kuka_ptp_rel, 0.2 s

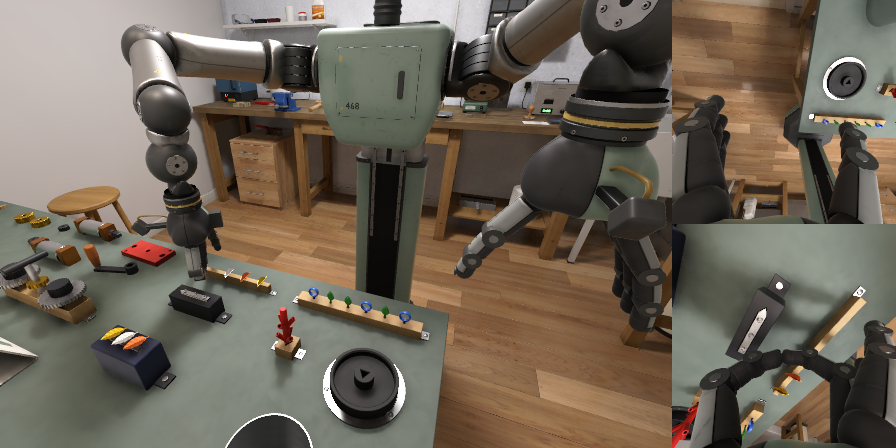R joints 102 39 -114 98 -72 7 -69, 546 -230 62, 1 1 -100, -80 -61 -1, 0, tips 0 -10 129, 23 91 138, 0 4 130, -23 91 138. L joints 129 33 -134 81 -76 34 -140, 602 315 243, 0 0 -100, 0 -100 0, 126, tips 0 76 145, 23 -74 147, 0 -74 147, -23 -74 147. Torso joints 691. Base. Camera 912 215 454, -81 -33 -49, -37 93 -2

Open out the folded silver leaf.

R: PTP_REL {A1 -0.68, A2 1.11, A3 1.07, A4 1.54, A5 -0.92, A6 -0.88, A7 8.26}
